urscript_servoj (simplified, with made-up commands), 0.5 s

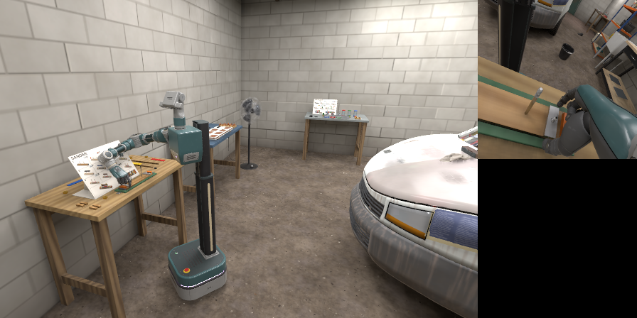R joints 65 56 -75 101 112 -85 -76, 407 -167 32, -12 -8 -99, -49 87 -1, 44, tips 15 7 124, 15 87 125, 6 44 67, -10 40 59, -22 40 53. Torso joints 695. Base. Camera 595 1578 768, -50 -80 -33, -85 53 0
servoj([1.1276, 0.9841, -1.3139, 1.7651, 1.9571, -1.4817, -1.3292])
rq_move(138)
set_thumb([0.015, 0.007, 0.124])
set_index([0.015, 0.087, 0.125])
set_middle([0.006, 0.044, 0.067])
set_ring([-0.010, 0.040, 0.059])
set_little([-0.022, 0.040, 0.053])
set_torso([0.695])
set_base([0.000, 0.000, 0.0000])

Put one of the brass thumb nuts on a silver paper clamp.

servoj([1.1422, 0.9893, -1.3039, 1.7749, 1.9693, -1.4975, -1.3152])
rq_move(137)
set_thumb([0.015, 0.006, 0.124])
set_middle([0.006, 0.044, 0.073])
set_ring([-0.010, 0.040, 0.064])
set_little([-0.021, 0.040, 0.058])
